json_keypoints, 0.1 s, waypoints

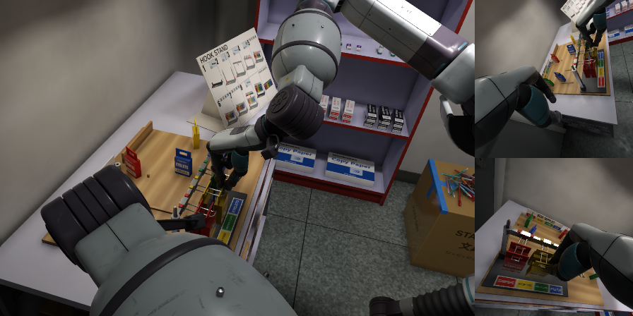R 637 30 193, 6 1 -100, 97 -24 5, 0, tips 22 47 153, 26 63 155, 9 56 79. L 710 332 253, 0 0 -100, -57 82 0, 11, tips 21 -36 153, 23 -81 155, 9 -54 93. Base. Camera 482 660 756, 16 -78 -60, -96 -26 8
{"right": {"points": [629.5, 28.0, 313.1, 627.1, 32.2, 192.8, 646.4, 27.3, 193.9], "thumb": [21.6, 46.5, 153.2], "index": [25.7, 63.1, 154.6], "middle": [8.8, 55.8, 78.9]}, "left": {"points": [710.0, 332.2, 372.7, 701.4, 345.1, 252.7, 719.4, 319.5, 252.7], "thumb": [21.5, -35.8, 153.4], "index": [23.3, -80.6, 155.1], "middle": [9.0, -54.4, 92.5]}, "base": [0.0, 0.0, 0.000]}

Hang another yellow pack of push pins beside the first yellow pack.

{"right": {"points": [632.8, 27.4, 311.0, 631.7, 32.4, 190.6, 651.5, 27.5, 192.0], "thumb": [24.2, 58.2, 149.5], "index": [25.8, 61.0, 153.5], "middle": [8.8, 54.9, 78.9]}, "left": {"points": [710.4, 332.3, 372.4, 701.7, 345.2, 252.4, 719.8, 319.4, 252.5], "thumb": [21.6, -35.3, 153.0], "index": [23.2, -80.5, 155.1], "middle": [8.9, -54.4, 92.6]}, "base": [-0.3, -0.3, 0.000]}
